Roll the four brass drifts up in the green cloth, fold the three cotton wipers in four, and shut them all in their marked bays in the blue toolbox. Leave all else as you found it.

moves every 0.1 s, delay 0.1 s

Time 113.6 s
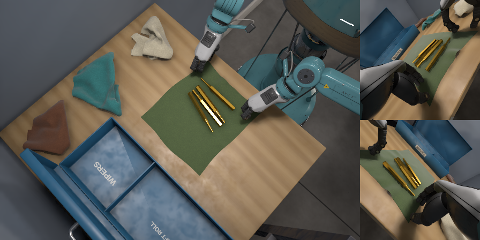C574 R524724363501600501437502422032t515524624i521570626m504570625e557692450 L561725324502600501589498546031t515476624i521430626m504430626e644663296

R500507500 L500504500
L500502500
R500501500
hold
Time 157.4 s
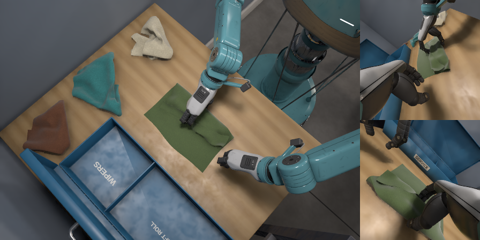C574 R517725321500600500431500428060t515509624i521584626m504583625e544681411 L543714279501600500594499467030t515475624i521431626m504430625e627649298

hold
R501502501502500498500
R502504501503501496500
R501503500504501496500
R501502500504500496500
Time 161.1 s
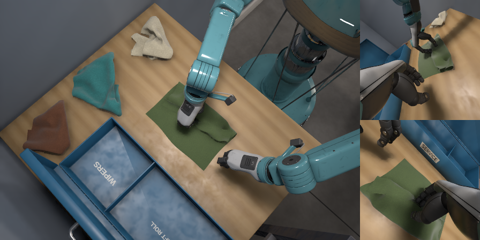C574 R516724319526593527436538433022t515530624i521566626m504567625e542665391 L543714279501600500594499467030t515475624i521431626m504430625e627649298

Rt501508498i500492498m500496499
Rt500501500i500497499m500499500
Rt500505499i500494499m500498500
Rt500508498i500493498m500497499
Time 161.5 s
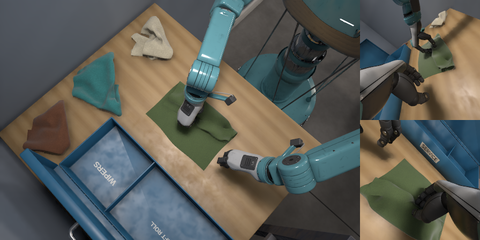C574 R516724319526593527436538433015t516534623i521563625m504565625e542665391 L543714279501600500594499467030t515475624i521431626m504430625e627649298

Rt500506499i500494499m500498500
Rt500501500i499497499
hold
Rt500497501i500499500
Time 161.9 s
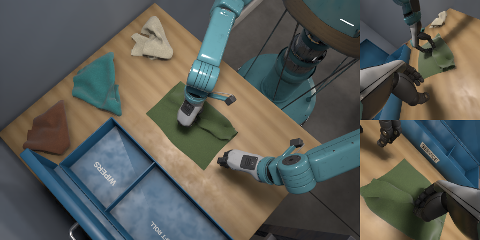C574 R516724319526593527436538433008t516538623i521559624m504563625e542665391 L543714279501600500594499467030t515475624i521431626m504430625e627649298

Rt500497501i500500501
hold
R500500500t500497500i500501500m500501500
Rt500494500i500504500m500502500
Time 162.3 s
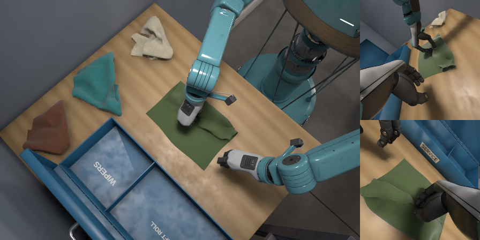C574 R516723319526593527436538433012t516535623i521560625m504563625e542665391 L543714279501600500594499467030t515475624i521431626m504430625e627649298

Rt500492501i500507501m500504501
Rt500493501i500507501
R500499500
Rm500501500
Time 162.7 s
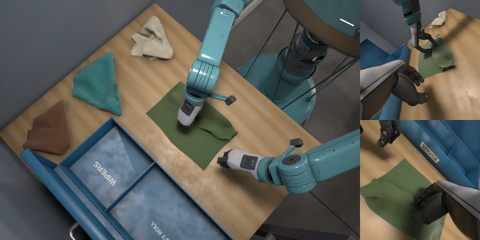C574 R516723319526593527436538433025t515527624i521567626m504567626e542665391 L543714279501600500594499467030t515475624i521431626m504430625e627649298

hold
hold
Rt500497500i500502500m500503500
R499498499
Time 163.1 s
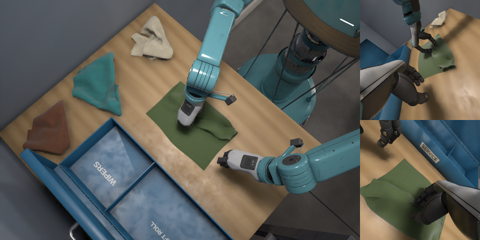C574 R516723319526593527436538433026t515526624i521568626m504568625e542665391 L543714279501600500594499467030t515475624i521431626m504430625e627649298

R499496499
R499493499
R499490499
R500488500m500499500
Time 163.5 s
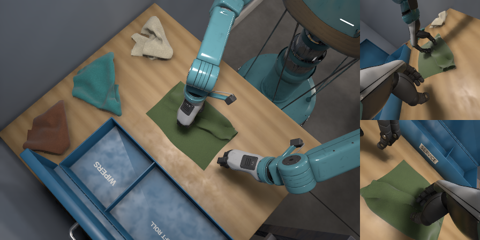C574 R515721319526593527436538433031t515524624i521569626m504570625e541664391 L543714279501600500594499467030t515475624i521431626m504430625e627649298

R498489502499499501500
R496492504497497503500t500501500i500498500
R493493506494495505500t500503500i500497500
R492492508492494507500t500501500i500498500m500499500
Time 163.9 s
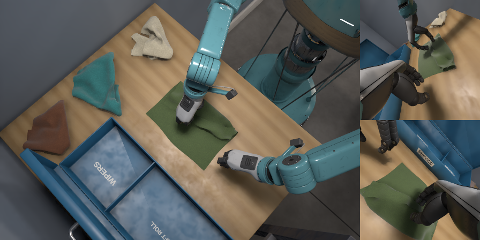C574 R514717320521595524437532429029t515525624i521568626m504569625e539667396 L543714279501600500594499467030t515475624i521431626m504430625e627649298

R491491509490493508500t500501500i500498500
R491492509490492508500t500507498i500494498m500496499
R492493508490492507500t500503500i500498500m500497500
R493495506490492507500t500504499i500496499m500498499
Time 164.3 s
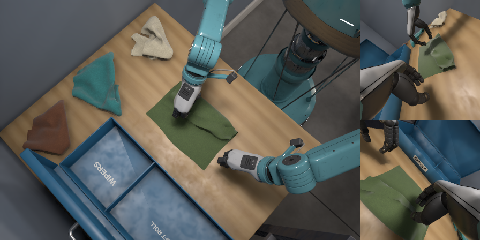C574 R509713323508599511443513419020t515530623i521563625m504566625e537673407 L543714279501600500594499467030t515475624i521431626m504430625e627649298

R493497505489493507500t500496501i500502501m500500501
R494498504489493506500t500498500i501500500m501500500
R495498504489492506500t500504499i500497499m500498499
R496499503489492506500t500502501i500498500m500497500
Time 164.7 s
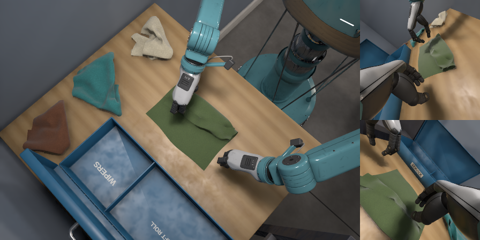C574 R506712324497600495452494412021t515528624i521563625m504566625e536677418 L543714279501600500594499467030t515475624i521431626m504430625e627649298

R496500503488493506500t500503500m500496500
R495500503488493505500t500499500m500501500
R495500502488492505500t500507498i500495499m500498499
R495500501488492505500t500502500i500498500m500498500
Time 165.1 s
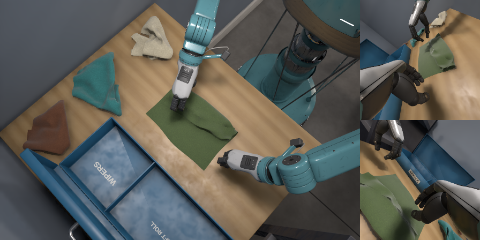C574 R504712325491597477463475410016t515531623i521561625m504564625e535680427 L543714279501600500594499467030t515475624i521431626m504430625e627649298

R496501501489493504500i500498499m500499500
R497500501490494503500t500496502i500502501m500501501
R498501500492495502500t500499500i500500501m500501500
R498501500494497501500t501508498i500495499m500497499
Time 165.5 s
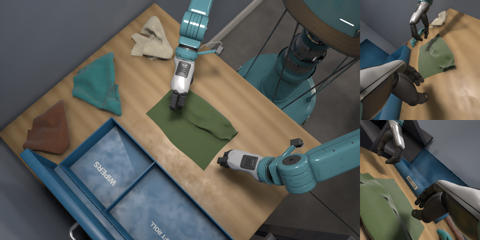C574 R503711324489592463473461412015t515531624i521561626m504563625e535680433 L543714279501600500594499467030t515475624i521431626m504430625e627649298

R498501500497498501500t500502500i500499500m500498500
Rt500506499i500497499m500499500
R500499500499500500500t499496501i500504501m500500501
Rt499497501
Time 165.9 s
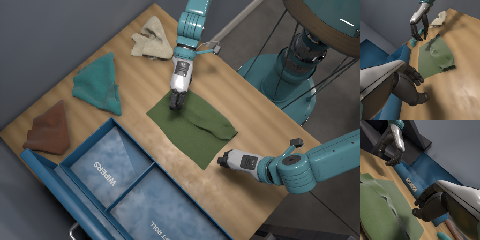C574 R502712324488591459475458413008t516536623i521558625m504561625e534680434 L543714279501600500594499467030t515475624i521431626m504430625e627649298

hold
R501500499i500501500 L500499500
Re497503500 Le503503496
R500499500e495508501 L500499500e506507492
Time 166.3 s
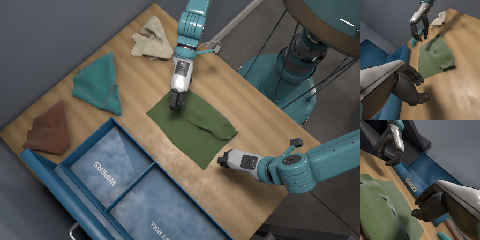C574 R503711324488591459475458413013t515532625i521561625m504561625e534680434 L543713279501600500594499467030t515475624i521431626m504430625e627650298

Re495512501 Le508510489
Re495514500 Le508511488
Re494516500 Le507512488
Re493517499 Le507512488
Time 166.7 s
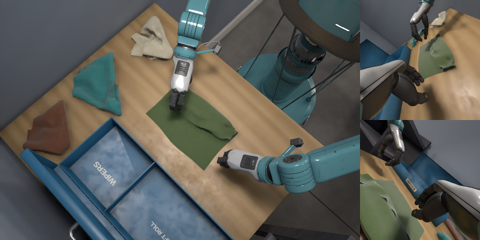C574 R502711324488591459474458413013t515532625i521561625m504561625e532686434 L543713279501600500594499467030t515475624i521431626m504430625e630654293

Re493517499 Le506512488
R500500500e494516498 Le505511490
R500500500e494514498 L500500500e504510491
Re495510498 L500500500e502508494
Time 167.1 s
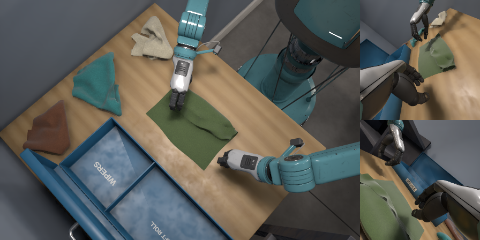C574 R502711324488591459475458413013t515532625i521561625m504561625e529693434 L543713279501600499594499467030t515475624i521431626m504430625e633659288

R500501500e497507499 Le502506496
Re498504499 L500500500
hold
hold
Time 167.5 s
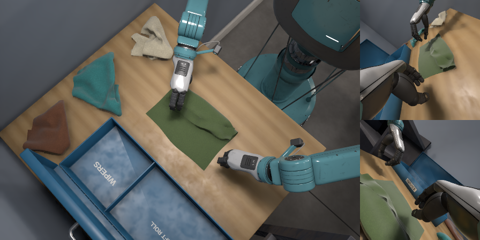C574 R502712324488591459475458413013t515532625i521561625m504561625e528695434 L543713279501600500594499467030t515475624i521431626m504430625e633661287

hold
R501502500 L498501504500498501500i500501500m500501500
R501504499 L496501509501495503500t501498501i500503500m500503500
R502506499 L494501515502492505500t501496500i500504499m500501500
R503507499 L493500519502490507500t500499500i500503500m500502500
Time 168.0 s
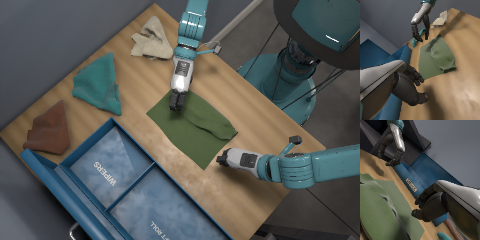C574 R503712324488591459475458413013t515532625i521561625m504561625e529696433 L542714281498600500596502472028t515475624i521432626m504432625e636662286

R502507499 L492501522501489508500t500498500i500502500
R502507499 L492501522501489508500t500493498i500505499m500503499
R502507499 L491501522501489508500t500497500i500502500m500504500
R502507499500499500500 L491501521501488508500t500496499i500503499m500502499
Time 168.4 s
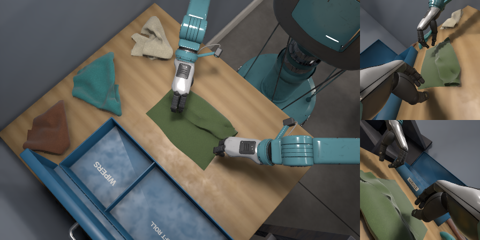C574 R504715324488591459475458413013t515532625i521561625m504561625e530697433 L538714290487599501598513488020t515470624i521437625m504434625e640666286

R501507499 L492502522501488508500t500502501i500500501m500501501
R501507499 L492502522501489508500t500501500i500501500m499500500
R501508500 L492502521500489508500t500495499i500503499m500502500
R501508500 L492502521499488509500t500497500i500502500m500504500e499522513
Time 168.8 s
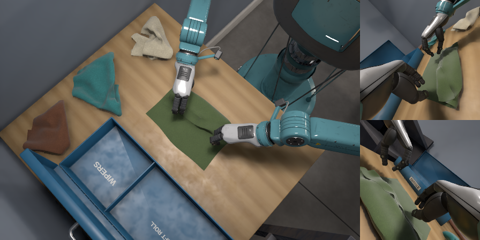C574 R504718323489591459475458413013t515532625i521561625m504561625e531697433 L534714299476597499597524504019t515470624i521437625m504436625e641673289

R501507500 L492505521499488509500t500498500i500502500m500501500
R501507500 L492507519499488508500t500502501i500499501m500501500
R501507500 L493510516498489507500t500499500i500501500m500501500
R501506500 L494510514498491506500t501493498i500504498m500503499
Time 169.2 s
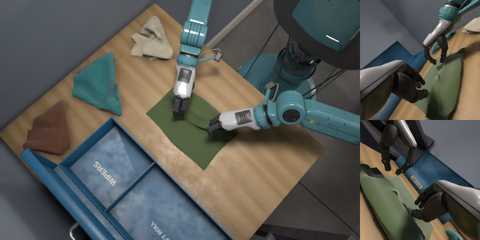C574 R505722323489591459475458413013t515532625i521561625m504561625e532698434 L531716308465593493591536521014t515468624i521439625m504438625e640684297

R501504500 L496509510498493505500t500499500i500501500m500501500
R501503500 L497506507499495504500t500494499i500504499m500502499
R500502500t501499500 Lt501491497i500507498m500503499
R500502500t501498500 Lt500502500i500499500m500500501
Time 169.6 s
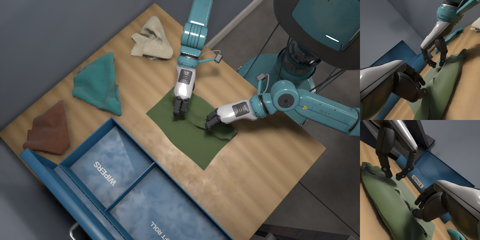C574 R505723323489591459475458413011t514535624i521561625m504561625e532698434 L529719312460591488586542528007t515463623i521442624m504440625e639690302

L500501500t499506502m500499501
Rt501496501 Lt499508503i500494502
hold
Rt501495501 L500501500
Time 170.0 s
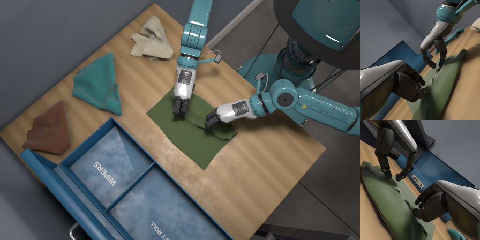C574 R505723323489591459475458413010t515535624i521561625m504561625e532698434 L529720312460591487586542528012t515467624i521440625m504440625e639690302

hold
Rt501495501 L500502500
Rt501495502 L500502500
Rt501495502 L500502500
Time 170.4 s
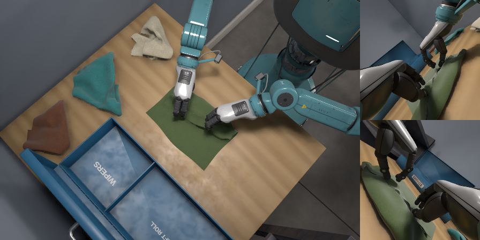C574 R505723323489591459475458413011t515534624i521561625m504561625e532698434 L529720312460591487586542528012t515467625i521440625m504440625e639690303

Rt501495502 L500502500
Rt501495501 L500502500
R500500500 L500502500
R499500500t501494501 L499503499
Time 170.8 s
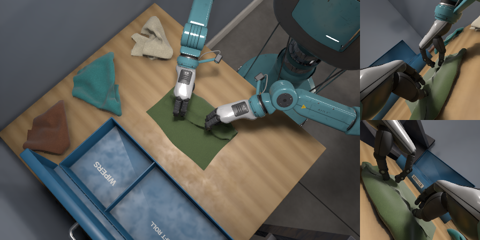C574 R505723323489591459475458413012t515534625i521561625m504561625e532698434 L529721312460591487586542528012t515467625i521440625m504440625e640690303

R499501499 L498503498
R498501498 L498503497
R498501497 L497503497
R497500498t500498500 L497503497
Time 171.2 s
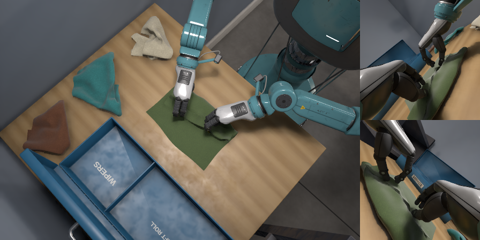C574 R504723323489591459475458413015t516530625i521561625m504561625e532698433 L528722311460591487586542528010t515465624i521440625m504440625e639690303

R497500498 L497502498
R497501498t500501500 L498502497t500503500
R498501497t500503499 L497503497
R498500498 L497502497t500504501
